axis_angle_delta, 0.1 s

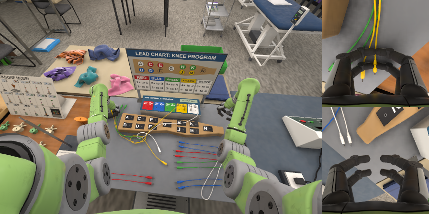R 552 -340 870, 0 0 -100, 59 81 0, 20, tips 19 -18 130, 18 18 130, -18 18 130, -18 -17 130. L 546 403 757, 0 0 -100, -52 85 0, 0, tips 19 5 130, 18 -7 130, -18 -10 129, -18 10 129. Base. Camera 106 8 1542, 57 6 -82, 11 -99 0

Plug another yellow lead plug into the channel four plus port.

right position: 0.0 0.0 0.0; rotation: -0.60 0.80 0.05 0.1; gripper: 2.0; thumb: 0.0 -0.1 0.0; index: 0.0 0.1 0.0; middle: 0.0 0.0 0.0; ring: 0.0 0.0 0.0
left position: -0.1 0.0 0.6; rotation: 0.30 0.95 0.01 0.2; thumb: 0.0 -1.8 -1.5; index: 0.0 2.7 -2.2; middle: 0.0 2.6 -1.9; ring: 0.0 -2.6 -1.9
base: 0.0 0.0 0.0
